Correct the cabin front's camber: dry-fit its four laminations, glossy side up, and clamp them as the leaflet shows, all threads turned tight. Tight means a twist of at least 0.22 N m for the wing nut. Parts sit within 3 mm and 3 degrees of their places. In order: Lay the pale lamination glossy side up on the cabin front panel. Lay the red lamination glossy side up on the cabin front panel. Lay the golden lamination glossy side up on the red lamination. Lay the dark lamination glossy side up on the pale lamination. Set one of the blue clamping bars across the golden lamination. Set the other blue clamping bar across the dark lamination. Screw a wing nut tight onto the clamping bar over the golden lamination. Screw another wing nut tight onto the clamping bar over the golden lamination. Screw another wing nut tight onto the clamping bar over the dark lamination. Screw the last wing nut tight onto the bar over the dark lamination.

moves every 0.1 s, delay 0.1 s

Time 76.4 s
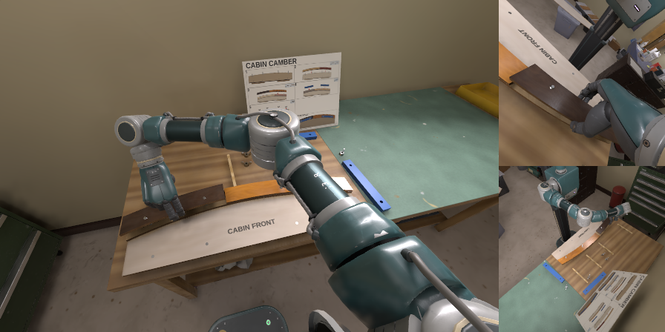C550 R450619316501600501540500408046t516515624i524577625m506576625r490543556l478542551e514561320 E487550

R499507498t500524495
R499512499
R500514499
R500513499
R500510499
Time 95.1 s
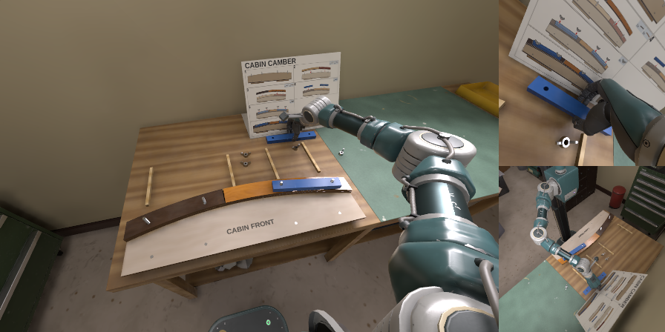C550 R547635407501600501484499599034t515523624i523572625m506572625r490540565l479539559e588566310 E487550

Rt500497500
hold
R499499499t500505499i500498500m500498500
R499500500500499500500t500505500i500496500m500496500
R498501501m500496500
Rt500503500i500496500m500496500
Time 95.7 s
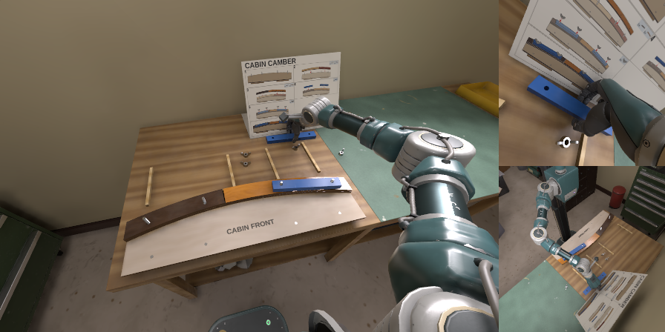C550 R547635407501600501484499599036t515522624i524573625m506573625r490540566l479539559e588566310 E487550

Rt500503500i500496500m500496500
Rt500504500i500496500m500496500
Rt500499500i500496500m500499500
Rt500504499i500499499m500499499r500500499
Rt501512497i499496499m500495498r500500497l500500498
Rt502520495i499493498m500492497l501500497
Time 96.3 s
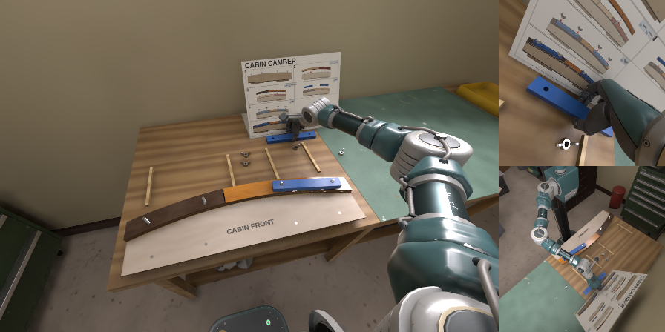C550 R547635408501600501483499599029t515524624i524568625m506568625r490540566l479539559e587567310 E487550

Rt502519495i499492498r500500497
Ri499491498m500491497r500500497l501501497
Rt502518495i499490498r500500497
R499498499r500500497l500500498
R499490499i499491498m499491497r500500497l500500498
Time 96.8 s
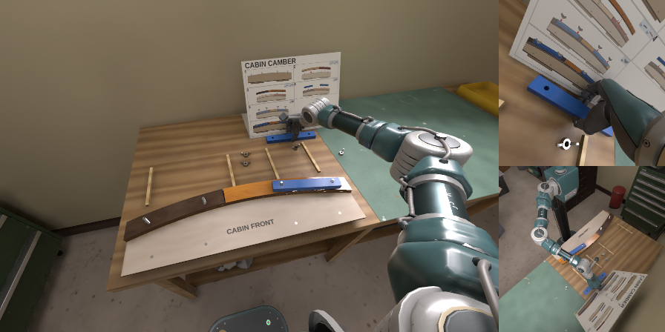C550 R547635408501600501483499599027t515526624i524568625m507568625r490540561l479540555e587567310 E487550

R498480498
R496468495r500501497l500501498
R492462491
R483458483500499500500
R474460474r499501499l500501499
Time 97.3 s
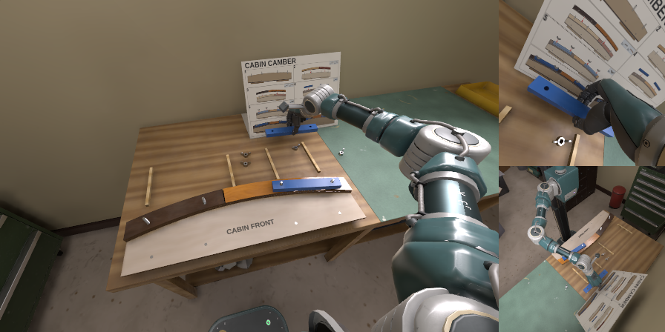C550 R545623406501600502483498599027t515526624i524568625m506568625r490541557l479541552e589563309 E487550

R464469465500498500500e508485496
R458480459500497500500
R454491455499497499500r500502499
R453497454499497499500
R452499455499496500500
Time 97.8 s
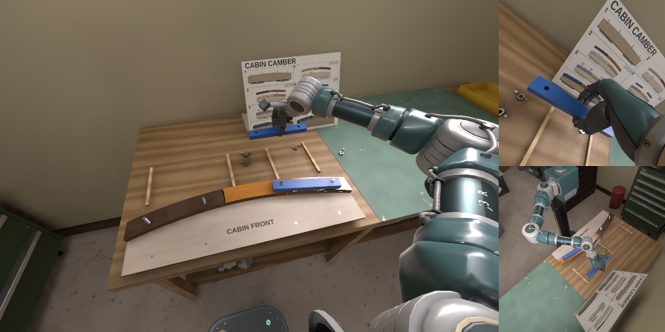C550 R526612387501600502480498598027t515526624i524568625m506568625r490542556l478542551e594557307 E487550

R453500455499496500500
R453500455500496500500e488500509
R453500454500496500500
R453499454500496500500
R454499455499496500500
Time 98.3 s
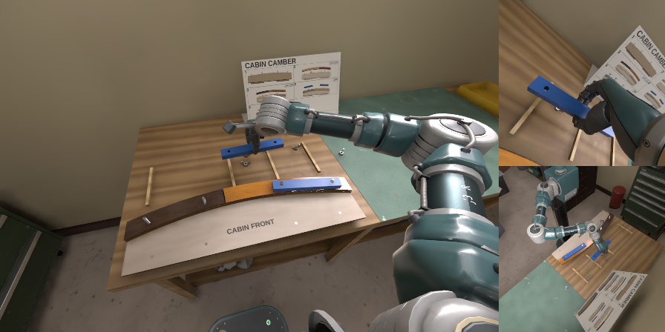C550 R502612364501600502473498596027t515526624i524568625m506568625r490543556l478541551e589558311 E487550

R454500455499496500500
R453500455500496500500e469505516
R453500455500496500500e463502517
R453499455500496500500
R453499455500497500500
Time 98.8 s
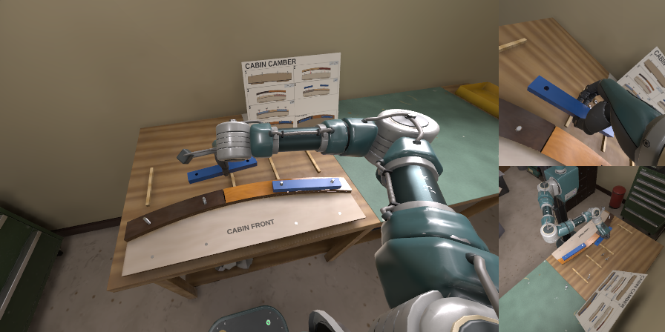C550 R479612342500600502466499594027t515526624i524568625m506568625r490543556l478541551e574560319 E487550

R454499455499497500500t501518495
R457500457499497500500e449504509
R461500461500497500500
R467500467
R472500473500499500500
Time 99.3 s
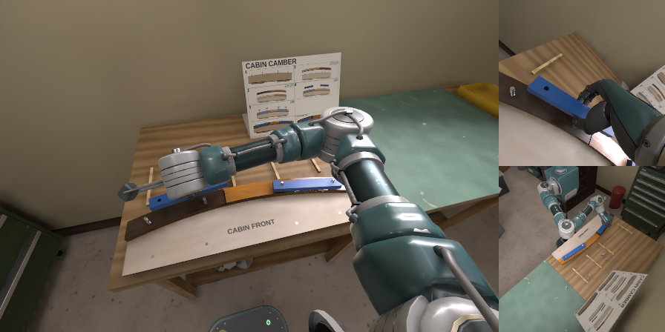C550 R458612321500600501462499592027t515526624i524568625m506568625r490543556l478541551e549563324 E487550

R479499480
R486499486
R493500492
hold
hold
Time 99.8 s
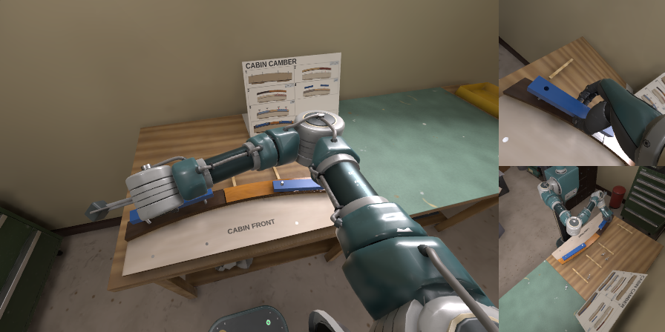C550 R450612314500600501461499592027t515526624i524568625m506568625r490543556l478541551e537565325 E487550

hold
hold
R499499499
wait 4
R500500499
hold
hold
hold
R499503499500499501500
R500505498500499503500
R501506498
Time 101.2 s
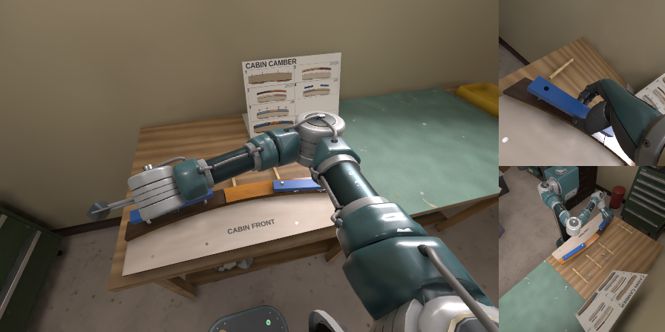C550 R450613314499600501460499592027t515526624i524568625m506568625r490543556l478541551e537565324 E487550

R500505499
R499504499
R498503499
R499502499500499500500
R499502499e503498501
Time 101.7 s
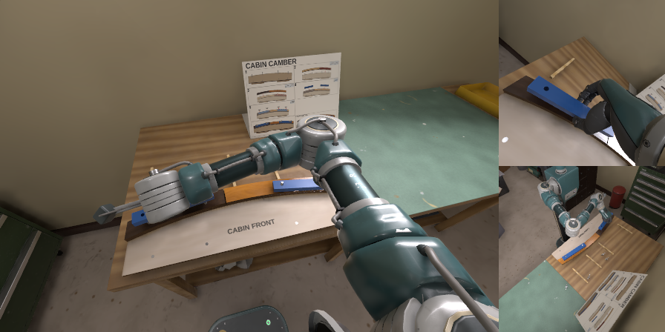C550 R450615314497600501460498592027t515526624i524568625m506568625r490543556l478541551e539567324 E487550

R500502499500500500500
R500503499500501500500
R499504499
R499505499
Rt500518495i499490497m500492498
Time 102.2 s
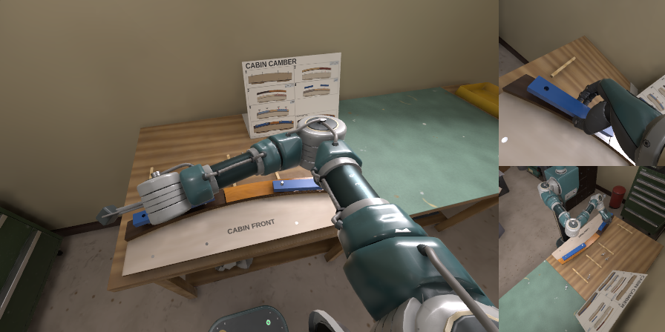C550 R450617314497600501460498592027t515526624i524568625m506568625r490543556l478541551e539567324 E487550

hold
hold
R499502499
R499505499
R499508499
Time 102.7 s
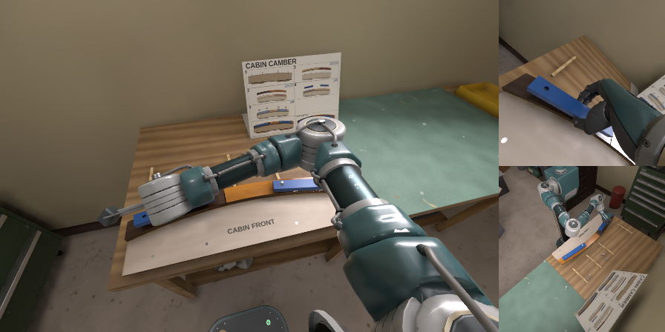C550 R450618314497600501460498592027t515526624i524567625m506568625r490543556l478541551e539568324 E487550

R499509499
R499509499
R500508499
R500505499
R499502499
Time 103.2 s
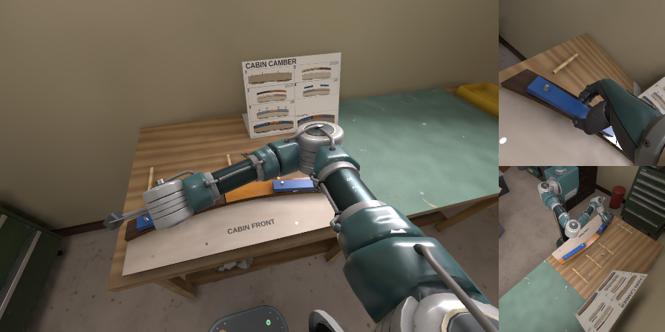C550 R450622314497600501460498592027t515526624i524567625m506568625r490543556l478541551e539571323 E487550

R499502499
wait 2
Rt501510498i499495499m500496499
R500501499t500501500i500500501m500499500
Rt500499500i500501500m500501500
R500500499t500499500i500502500m500502500
R500498499t500498500m500502500
R500493499t500498500i500503500m500503500
R499484499t500492500i500508500m500508500r500499502l500499502e498489502
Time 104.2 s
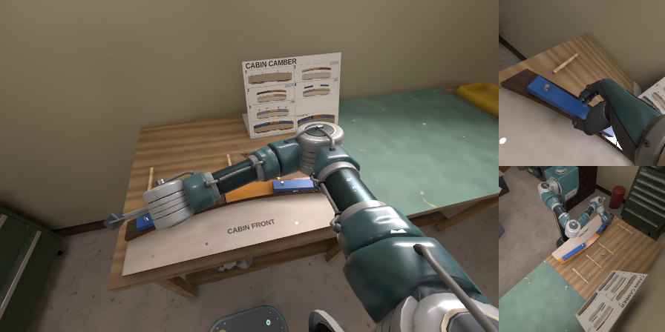C550 R450622314497600501460498592032t515523624i523570625m506570625r490543556l478541551e539571323 E487550

R499478498m500508500r500498506l501497503e499486503
R499483498r500499505l501498505
Ri500502500r500499503
Rr500500502
Rr500500502l500500502
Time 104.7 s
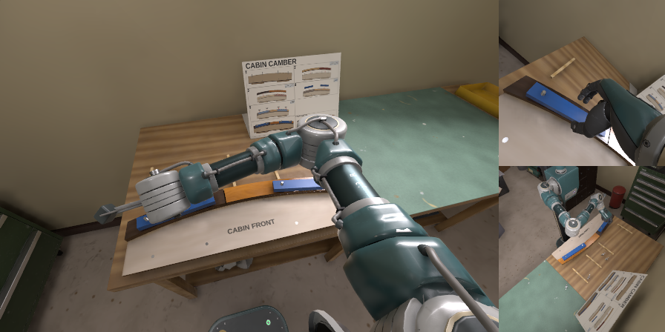C550 R450615314497600501460498592047t515516624i524578625m506578625r490541561l479539556e539567324 E487550

R500500500t500504500i500497500m500497500r500499504l500500503
R506500509500501500500t500505500i500495500m500495500
R513501519500502500500t500505500i500495500m500495500
R521501529500503500500i500499500m500499500
R526500535500505500500t501509499i500496499m500496499r500501499l500500499
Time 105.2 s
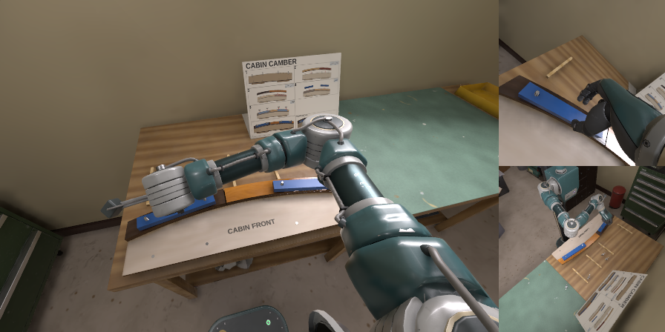C550 R453616318497600501462498592039t515519624i524573625m506574625r490540566l479539559e543567324 E487550

R530499542500507499500t500501500i500499500m500499500r500500501l501500500e536492498
R533499547500508499500t501507499i500495500m500495499r500500499l500500499e535491496
R534499549500509499500t500497501i500501501m500501501r500500501l500500501e534491495
R535499550500510499500
R535499550500510499500
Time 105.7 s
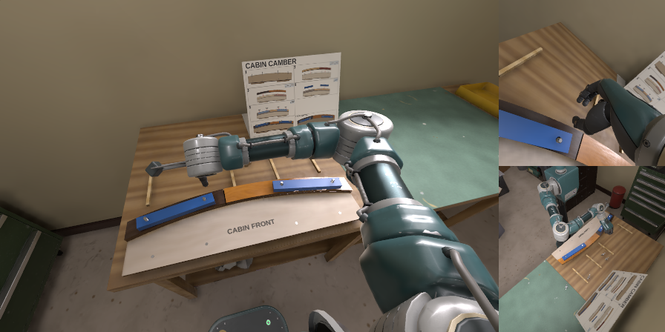C550 R468616340498600500473499596030t515525624i524570625m506570625r490540565l479539559e560563323 E487550

R535499550500510499500t500498500
R535501550500510499500
R535503549500509500500e515497495
R533507547501508500500e511499496
R530512542501507500500e507502497
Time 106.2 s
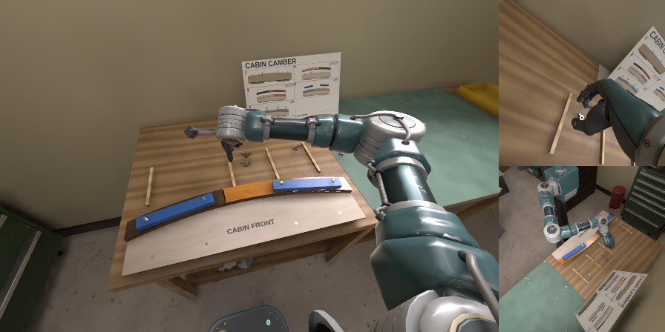C550 R486616366499600500489500599036t515521625i524572626m506573626r490540566l478539560e571562320 E487550

R523519532
R515524522500502499500
R508525512
R502522504501501500500
R500513500
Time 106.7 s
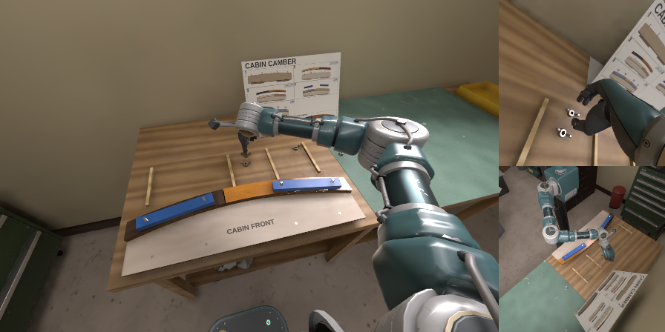C550 R497626381500600499496501600036t515521625i524572626m506573626r490540566l478539560e572565318 E487550

hold
hold
hold
hold
R499505499500497500500t500503500i500497500m500496500
R499511499500494500500t500506499i500496499m500497499
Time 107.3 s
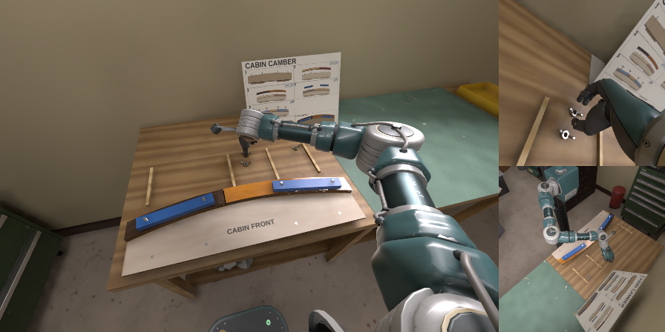C550 R497630382500600500497500600036t515521625i524572626m506573626r490540566l478539560e572567318 E487550

R500515499500495500500t500503500i500497500m500497500
R500513499i500499500m500499500
R499511499
R499508499
R499505499
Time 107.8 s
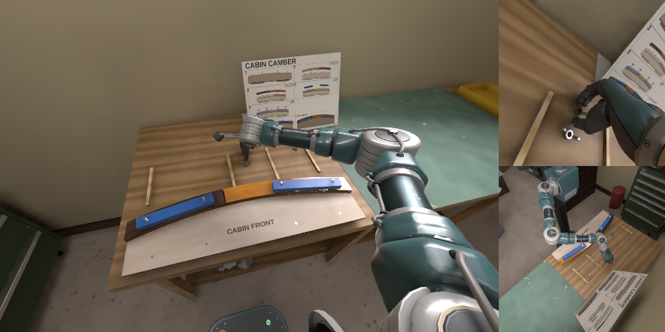C550 R497636382500600500491500600029t515525625i523568625m506569625r490540566l478539560e572570317 E487550

hold
hold
R499503497t500505500i500495500m500495500
R498502496
Rt500506500i500494500m500495500
Rt501506500i500494500m500495500
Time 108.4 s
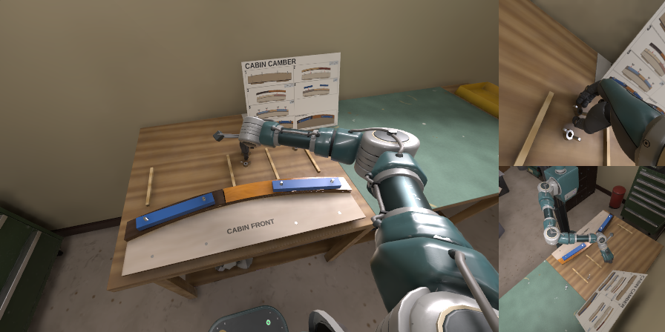C550 R497636382500600500491500600024t514526625i524566626m506565625r490540566l478539560e572570318 E487550

Rt501506500i500494500m500495500
Rt501507500i500494500m500495500
Rt502508500i500494500m500495500
Rt502509499i500494500m500495500
Rt502511499i500494500m500495500
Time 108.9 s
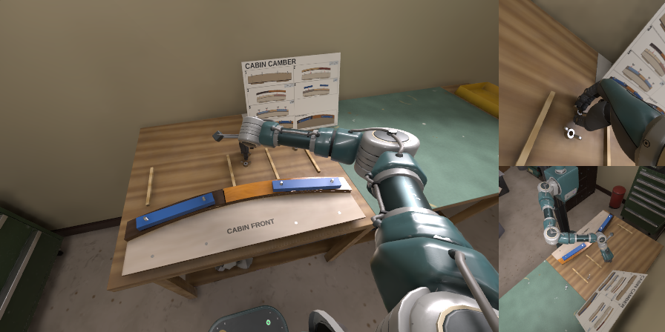C550 R497636382500600500491500600013t513529626i524557626m506558625r490540566l478539560e572570318 E487550

Rt502509498i500498499m500498499
Rt502515496i499496498m500496498r500500498l501500498
Rt503520494i498495497m500494496r500500497
R500501499t503520493i498494497m499493496l501500497
R499492499m499492496r500500497e502492501
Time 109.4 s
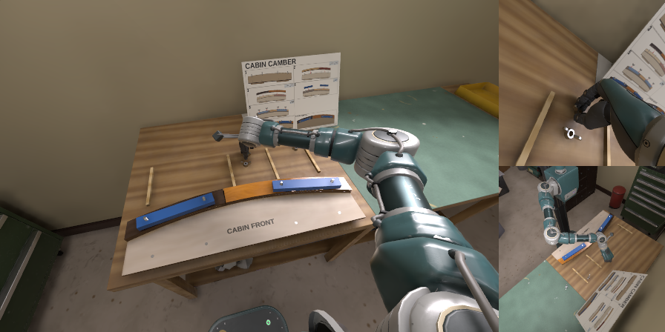C550 R497636382500600500491500600008t514532626i524554626m507557626r490540565l479539558e572570318 E487550

R499481499500500500500t502517494r500500497l501500497
R500468496t501513496r500500497
R503461491t500511497i499495498m500492496r500500497l500500498
R509457482500503500500r500500497l500500498
R516457473500507500500l500500498
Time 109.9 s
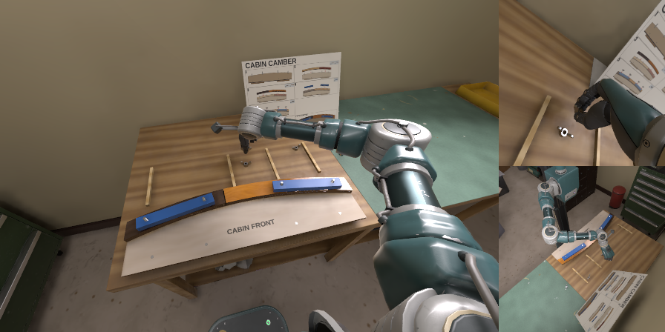C550 R497625380500600500491500600007t514534625i523554625m506558626r490540560l479539555e574565317 E487550

R524466460500511500500t501513496r500501498l500501498e527484488
R530476451500515499500t501515495e529488485
R533488445500518499500t501516495i499495498m499491496r499501498l500501499e529493483
R533496445500519499500t501516495r499501499l500501499
R531500448500517499500i499494498m499490495
